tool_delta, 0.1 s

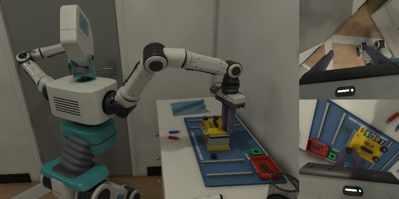R 299 499 884, 0 100 0, -33 0 94, 24. L -487 453 1522, 0 100 0, 86 0 -52, 128. Base. Camera 610, -2 37 93, 100 6 0

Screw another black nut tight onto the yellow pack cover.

R500500500500500500510 L500500500 B500500500
